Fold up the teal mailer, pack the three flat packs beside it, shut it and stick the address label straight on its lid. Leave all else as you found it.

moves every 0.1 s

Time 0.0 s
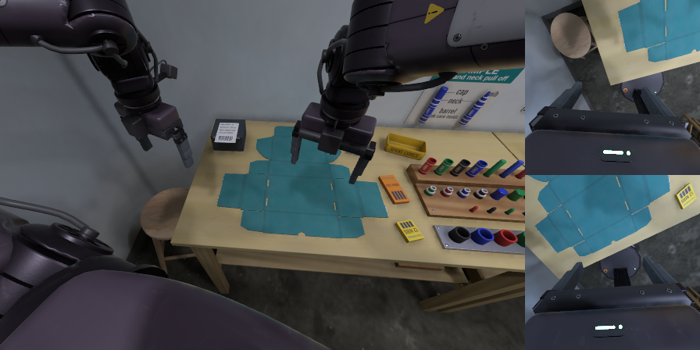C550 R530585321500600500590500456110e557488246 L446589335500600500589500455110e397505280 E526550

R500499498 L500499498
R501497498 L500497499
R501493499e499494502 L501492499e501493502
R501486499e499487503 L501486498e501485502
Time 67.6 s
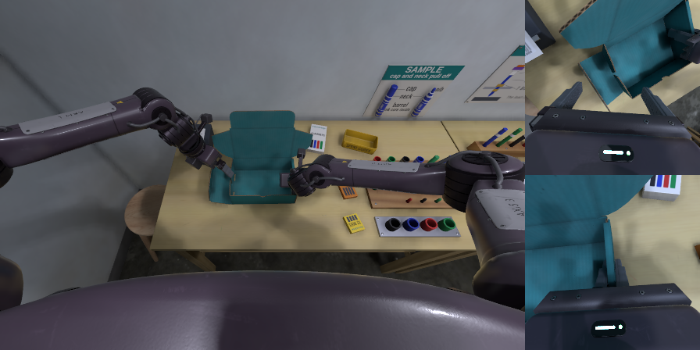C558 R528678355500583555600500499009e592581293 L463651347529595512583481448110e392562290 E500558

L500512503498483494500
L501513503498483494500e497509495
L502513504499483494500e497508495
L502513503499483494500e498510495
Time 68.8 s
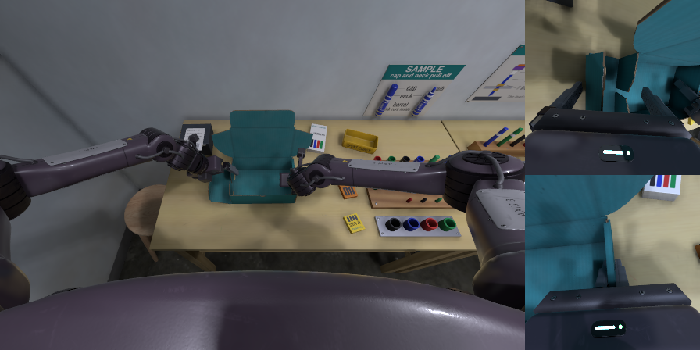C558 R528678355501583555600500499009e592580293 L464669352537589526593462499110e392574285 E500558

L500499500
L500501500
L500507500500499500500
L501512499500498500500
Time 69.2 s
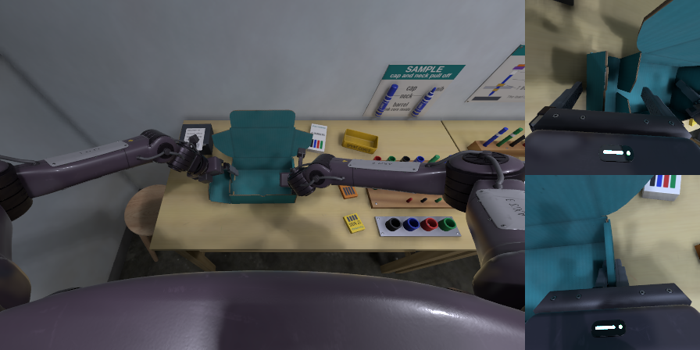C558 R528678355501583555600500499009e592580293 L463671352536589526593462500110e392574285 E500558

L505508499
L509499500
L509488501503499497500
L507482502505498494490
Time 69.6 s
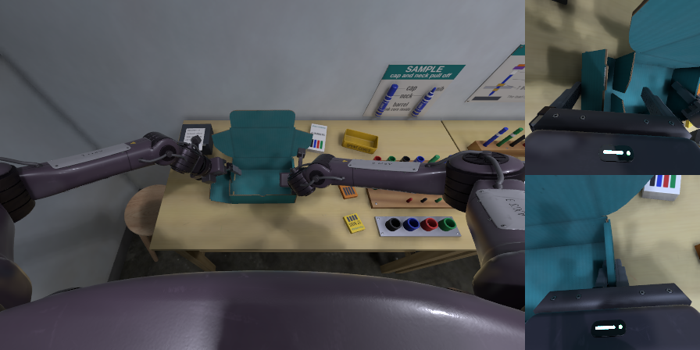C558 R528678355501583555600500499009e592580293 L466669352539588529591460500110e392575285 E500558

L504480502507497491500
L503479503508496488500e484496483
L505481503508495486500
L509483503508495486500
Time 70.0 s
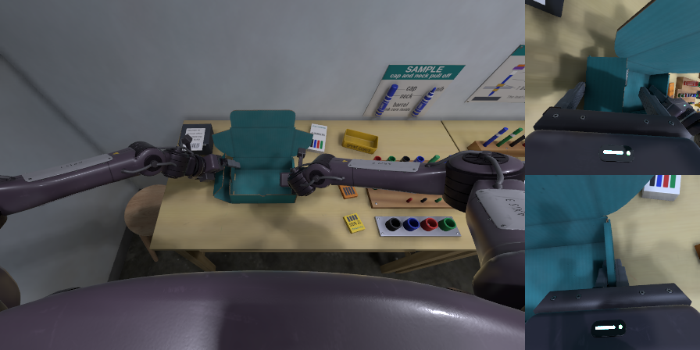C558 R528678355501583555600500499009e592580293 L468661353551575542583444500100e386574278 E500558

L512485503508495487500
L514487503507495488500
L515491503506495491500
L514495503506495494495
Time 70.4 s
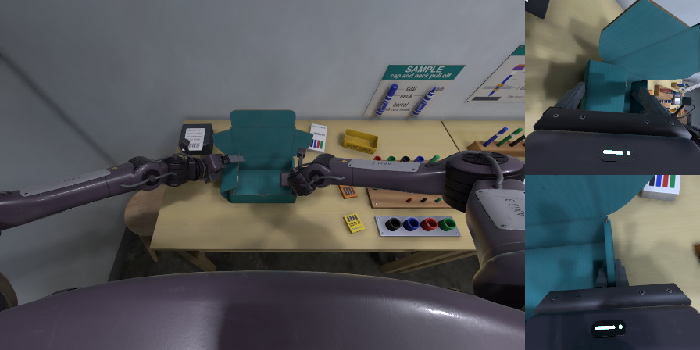C558 R528678355501583555600500499009e592581293 L474656355558562553573432500100e384577273 E500558

L514498502505496496500
L513500501503497497482
L507502500502498499500
L500504500501499500482
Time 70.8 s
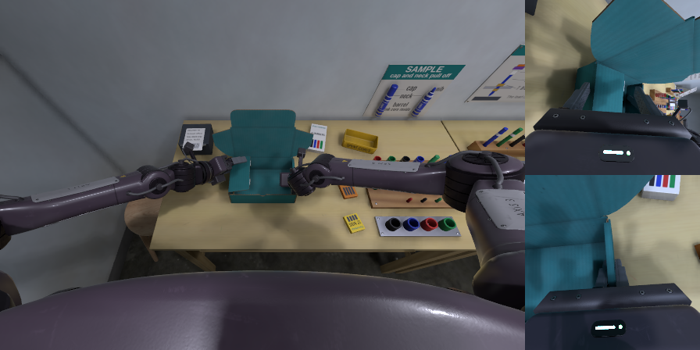C558 R528678355501583555600500499009e592581293 L477656355557558558571430500077e385580273 E500558

L497506500500500502500
R500508499 L499505499500501503486
L498506500500500507500
L501506500500500510497
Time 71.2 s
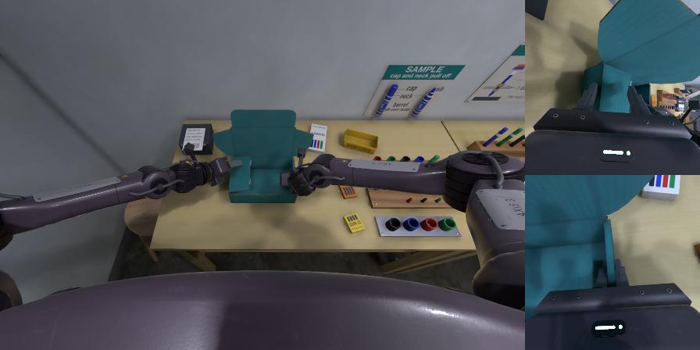C558 R529678355501583556600500498009e593581293 L475659355552562558577436500054e386580273 E500558

L501507500499500514500e507497513
L502507499499501517500e510496517
L503507500500500518500
L503508500500500519496
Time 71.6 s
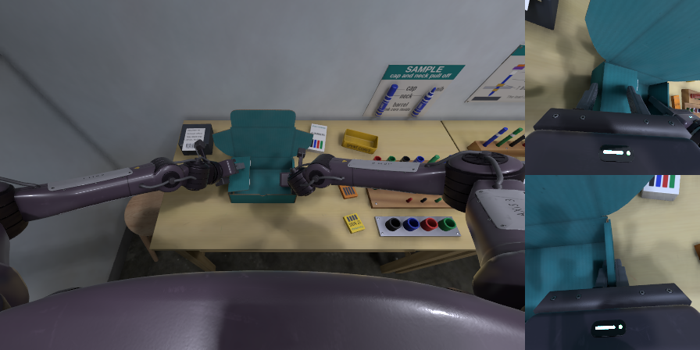C558 R528678355501583556600500498009e592581293 L476662355535573558590457500050e389580279 E500558

L502509499499500519500
L502510499499500518497
L501512500499500518500
L501514500499500518497
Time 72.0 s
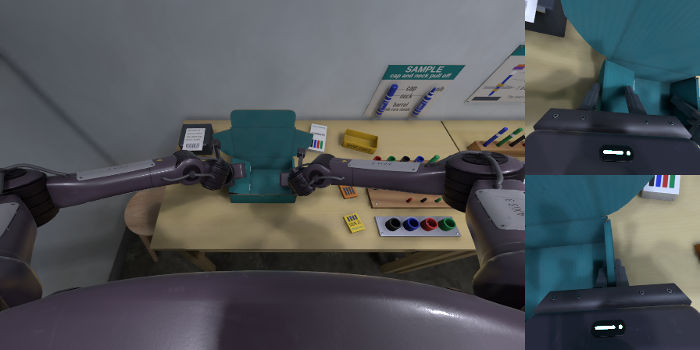C558 R528678355501583556600500498009e592581293 L476666355513581558599484501045e397582286 E500558

L500516500500500517500e525507516
L500518500500500514495e523507513
L499518500499500508500e515506507
L499516499499501502490
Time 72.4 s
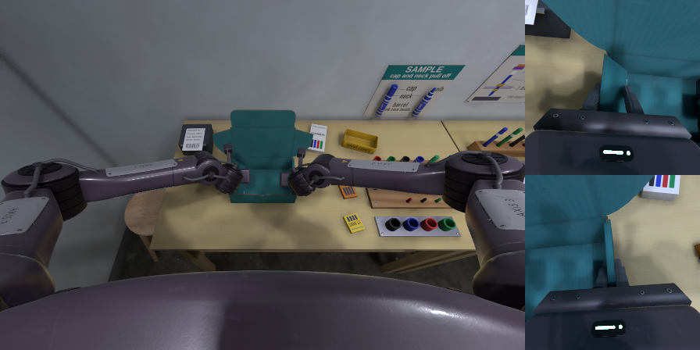C558 R528678355501583556600500498009e592581293 L475672356499582558600501501036e406585291 E500558

L497514499
L499513498499500499490
L496511498499499500490
L495508498499500500490
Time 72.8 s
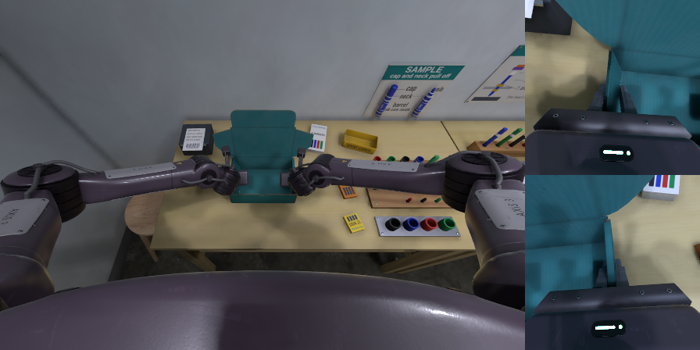C558 R528678355501583556600500498009e592581293 L474675356500581558600500500023e406585291 E500558

L493506498499500501490
L494504498500500500490
L494504498500500500491
L496503498499500501492
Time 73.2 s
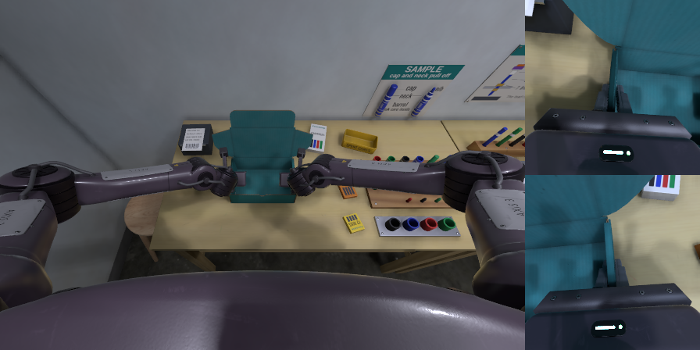C558 R528678355501583556600500499009e592581293 L472676355501581558600499500012e404585290 E500558

L497502499499499501493
L498502499499499500494
L498502499500500501495
L498502499500500501495
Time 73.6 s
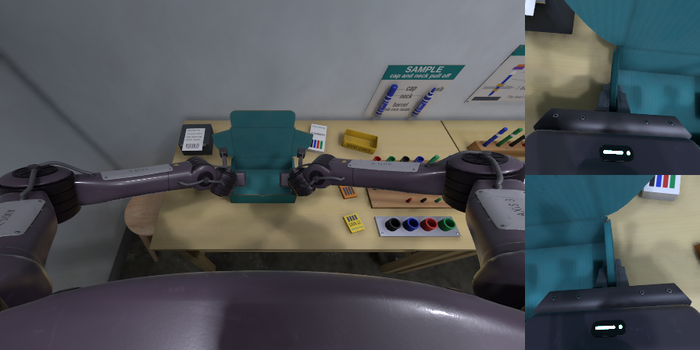C558 R528678355501583556600500499009e592581293 L472676355500582558600500500009e404585290 E500558

L499502499500499500495
hold
L499501499
R500508499502500500506 L499501499500500500506
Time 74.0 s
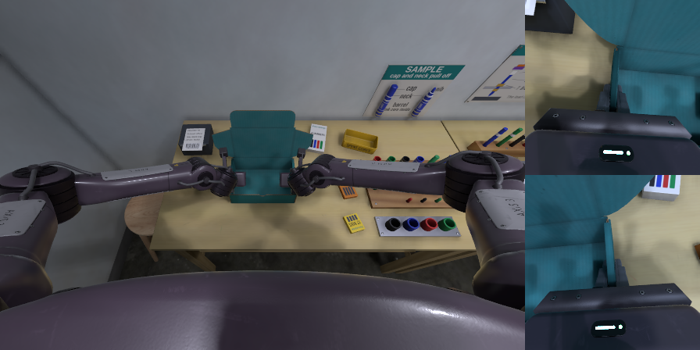C558 R528678355501583556600500499009e592581293 L472676355500582558600500500008e404585290 E500558

L499502499
L499504499
L499507499
L499510499
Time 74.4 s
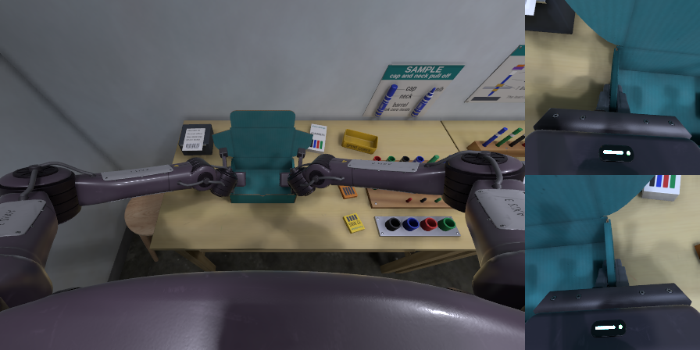C558 R528678355501583556600500499009e592581293 L472676356500581559600500500009e404585290 E500558

L499514499499499500506
L499517499
L499519499e507504503
R500508499 L499520499499500500510
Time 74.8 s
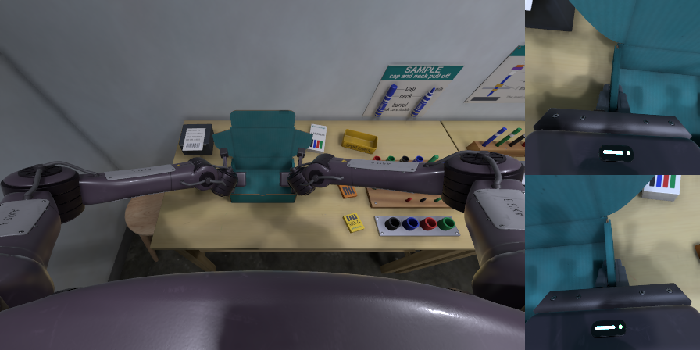C558 R528678356501583556600500499010e592581294 L472678356500582557600500500016e405585292 E500558

L500519500500500500504
R500508499502500500525 L500518501502500501497
L501518501
L500520501503500501517
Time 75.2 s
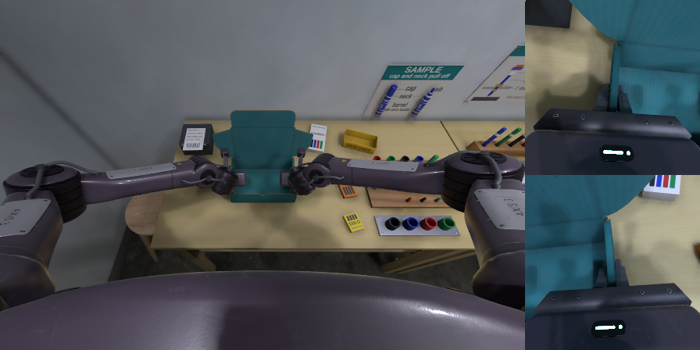C558 R528678356501583556600500499012e592581295 L473678356501583555600499500014e406586292 E500558

hold
L500520501
L500520502
L500520502
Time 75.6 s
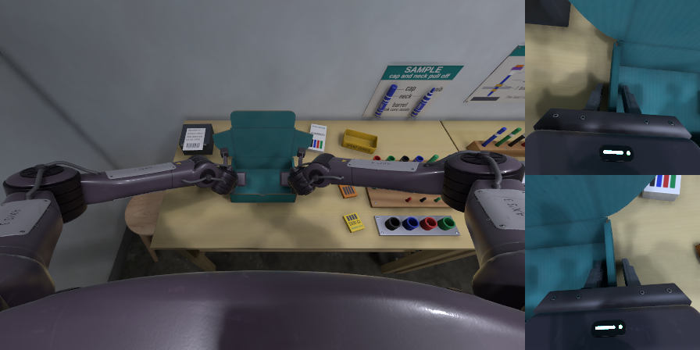C558 R528678357500583556600500499035e592581295 L473679356501584554600499499034e406586292 E500558

hold
R501508499502500499500
L500520502
hold
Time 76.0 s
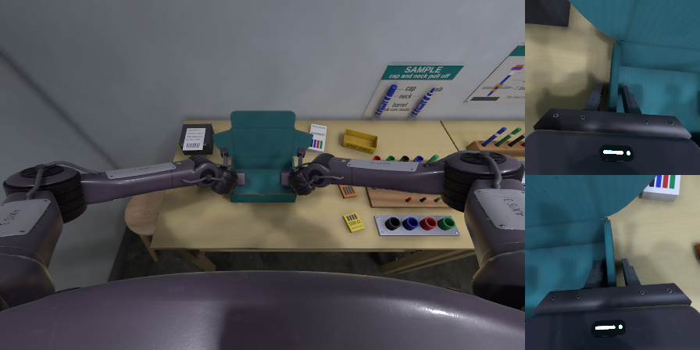C558 R528678357501583556600500499035e592581295 L473679356502584554600499499034e406586292 E500558

hold
R500492496 L500504500
R500475494e511490498 L499488497
R500460494e514484498 L500472495505499501500
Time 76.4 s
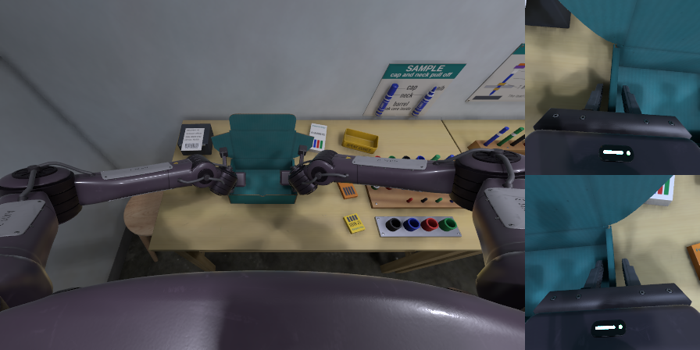C558 R528671352501583556600500499035e594579291 L472675353500584555600500500034e404585288 E500558

R500455488502499500500e514484497 L500460493505500501500
R502464484500494499500 L498465490501507502500
R504476486498488497500 L498476492498514503500
R506485487496484496500 L498482494497517504500e490482501
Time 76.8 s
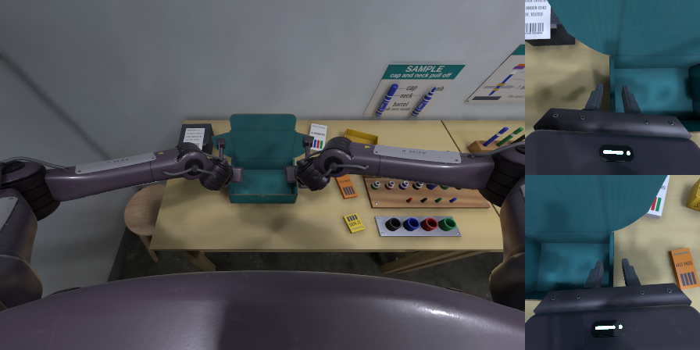C558 R529657348496584555599497512035e602572290 L472662351506584554599503486034e398580288 E500558

R507489485496482496500 L496485493496518505500e490481501
R509491482496481496500 L495486491496518504500
R510493480496482495500 L493487487496518504500
R510494479496482495500 L491489485496518504500
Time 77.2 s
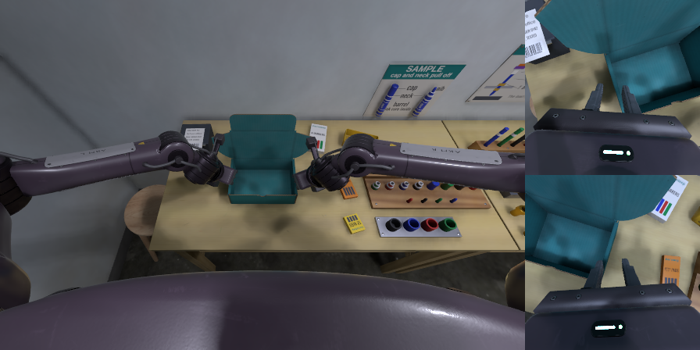C558 R533653340488587547592492539035e609565284 L469656346514587547591508459034e392572286 E500558

R510495480495482496500 L489490485496518504500
R511495480495482496500 L489493485495517504500
R511495480496482496500 L489494486495517504500
R511495480496482496500e510488490 L488494486496518504500
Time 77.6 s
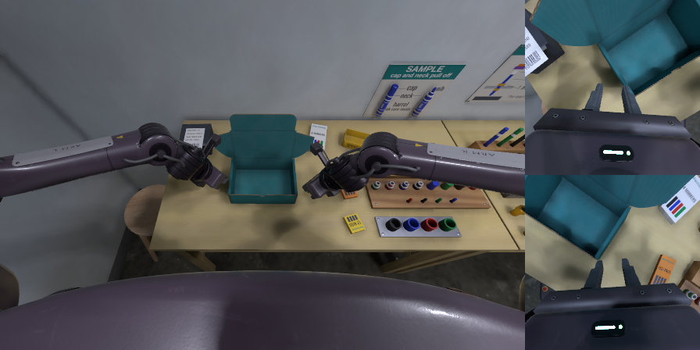C558 R538651331481591537577490563035e615561278 L464652340520591536576509435034e387567282 E500558

R511494480496482496500 L488493485496518504500
R512494480496482496500 L488493483496518504500
R512494480495482496500 L488493484496517504500
R512494480495482495500 L488494484496517505500e496489498
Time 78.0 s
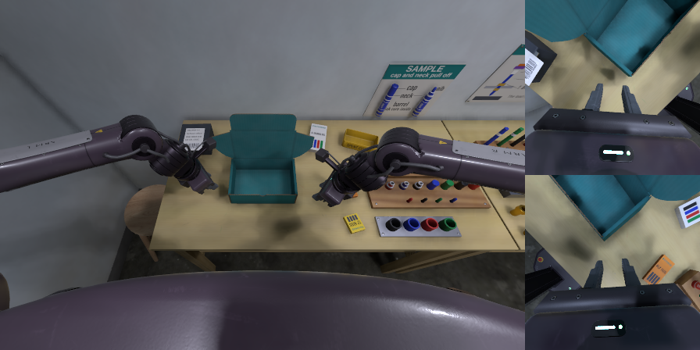C558 R543648323478595525556491583035e620556273 L459649333522594525555509417034e383563279 E500558

R512494480496482495500 L487493485496518505500
R512495480496482496500 L487493485496518504500
R512494479496482496500 L487493484495517504500
R512494479496482496500 L487493484496517504500
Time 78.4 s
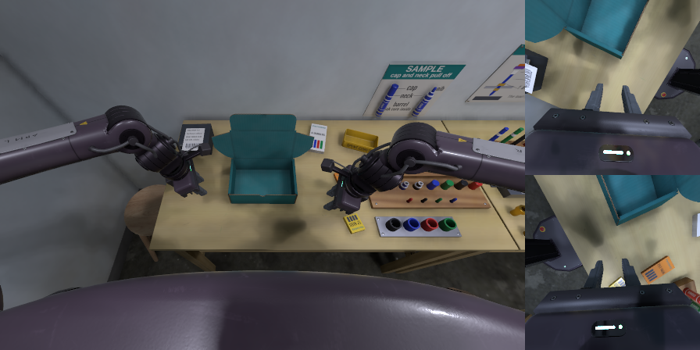C558 R548646314479597513530494595035e622554268 L453646327521597513530506405034e381559277 E500558

R512494480495483496500 L487493484496518504500
R512494480495482495500 L487493485496518504500
R513494480496483495500 L487494485496517504500
R513494480497488497500 L486493485497512503500
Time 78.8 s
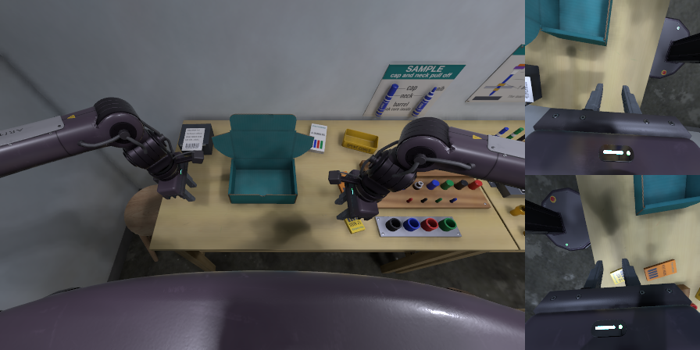C558 R554643305484599502505499600035e623552266 L447643320517599502504502400034e380556275 E500558

R512494481498493499500 L487492485498507502500
R507496488 L492495490499503501500
R502498495 L497498496
hold
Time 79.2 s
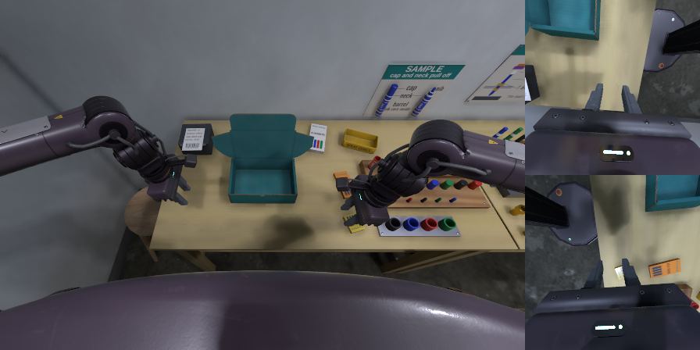C558 R557642302484599500500500600035e625552262 L444642318516599500499500400034e378555273 E500558

hold
hold
hold
hold
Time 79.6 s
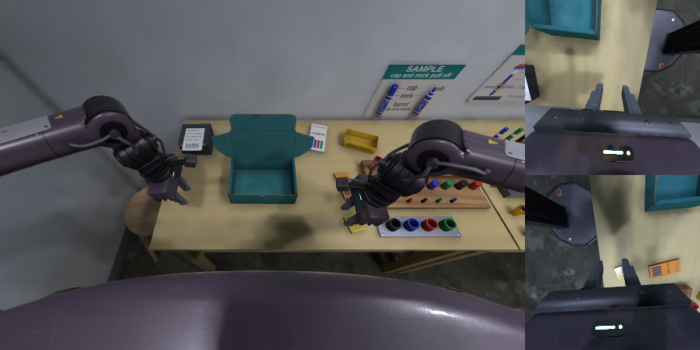C558 R557642302484599500501500600035e625552261 L444642318516599500499500400034e378555273 E500558

R501500497
L500500499
hold
hold
hold
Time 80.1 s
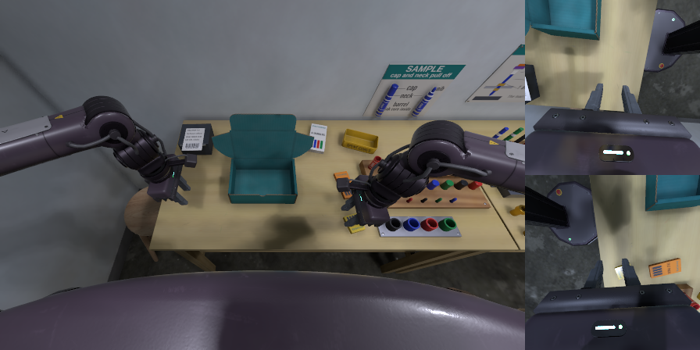C558 R557642301484599500501500600035e625552261 L444642318516599500499500400034e378555273 E500558

B501500503
B502499513
B504499528
B507498542
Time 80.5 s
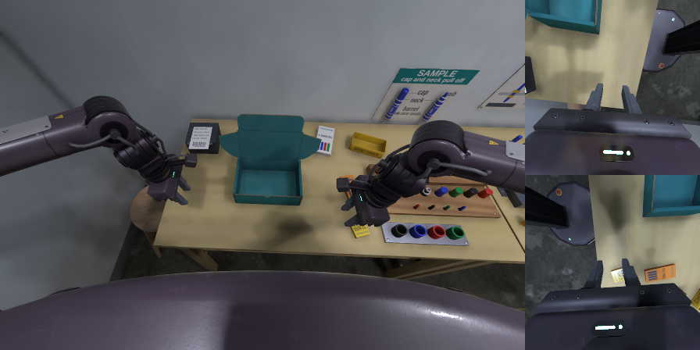C558 R557642302484599500501500600035e626552259 L444642318516599500499500400034e378555275 E500558

B510498553
B511497562
B512497568
B512497571
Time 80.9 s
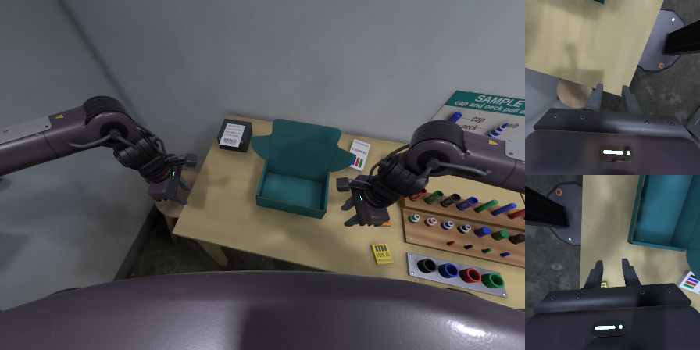C558 R557642301484599500501500600035e626552257 L444642318516599500499500400034e379555275 E500558

B512497571
B512497569
B511498563
B509498554
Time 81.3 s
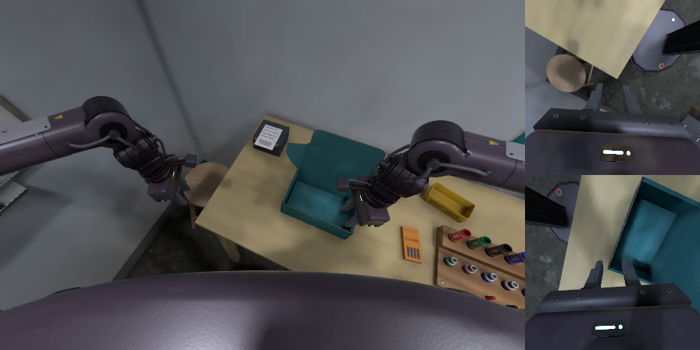C558 R557642301484599500501500600035e626552258 L444642317516599500499500400034e379555274 E500558

B507498543
R500499498 B505499531
B503500516
hold
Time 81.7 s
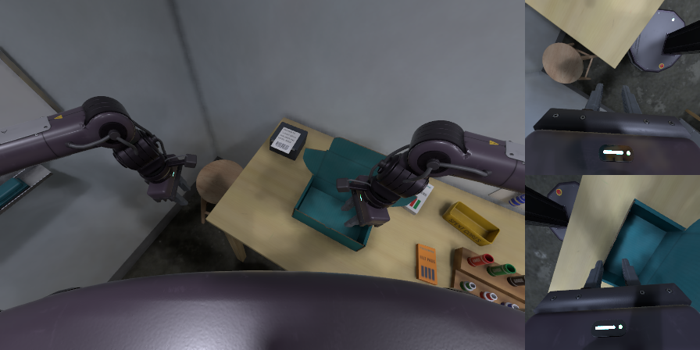C558 R557642301484599500501500600035e626552261 L444642317516599500499500400034e378555272 E500558

hold
hold
hold
hold
